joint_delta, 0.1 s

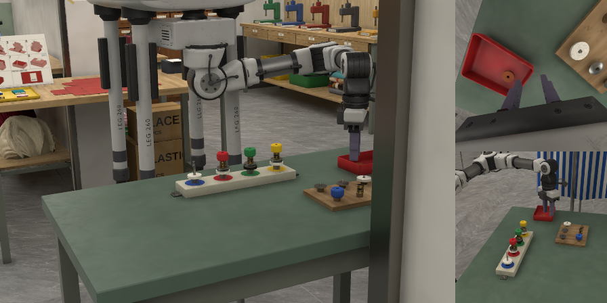R joints -74 98 85 104 81 93 -75, 699 180 58, 0 0 -100, 70 -72 0, 39. Torso joints 575. Base. Camera 1895 -846 500, -84 46 -27, 49 87 -3

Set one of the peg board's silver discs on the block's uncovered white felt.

R578504510461501495463500 B500500500
